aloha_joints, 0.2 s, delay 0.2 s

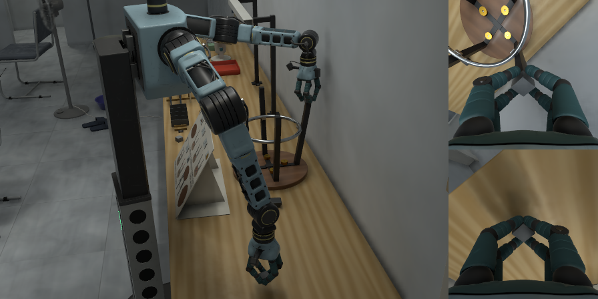R joints 18 82 -92 83 -95 16 45, 182 -525 50, 0 0 -100, -77 64 0, 0, tips 19 -7 130, 19 7 130, -19 8 130, -19 -6 130. L joints 73 5 -75 42 -111 85 68, 599 69 300, 0 -1 -100, 85 53 0, 6, tips 21 10 129, 19 -12 129, -19 -12 130, -19 15 130. Torso joints 919. Base. Camera -217 -1565 1025, 25 85 -46, 95 -31 -5
[1.272, 0.080, -1.311, 0.735, -1.938, 1.491, 1.192, 0.05, 0.021, 0.010, 0.129, 0.019, -0.012, 0.129, -0.019, -0.012, 0.130, -0.019, 0.015, 0.130, 0.320, 1.429, -1.600, 1.456, -1.662, 0.286, 0.790, 0.00, 0.019, -0.007, 0.130, 0.019, 0.007, 0.130, -0.019, 0.008, 0.130, -0.019, -0.006, 0.130, 0.919, 0.000, 0.000, 0.000]

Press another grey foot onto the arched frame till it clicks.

[1.280, 0.084, -1.309, 0.749, -1.935, 1.504, 1.201, 0.20, 0.019, 0.020, 0.131, 0.019, -0.019, 0.131, -0.019, -0.020, 0.131, -0.019, 0.020, 0.131, 0.319, 1.426, -1.600, 1.452, -1.655, 0.284, 0.783, 0.00, 0.016, 0.010, 0.122, 0.022, -0.017, 0.115, -0.016, -0.020, 0.112, -0.016, 0.022, 0.110, 0.919, 0.000, 0.000, 0.000]
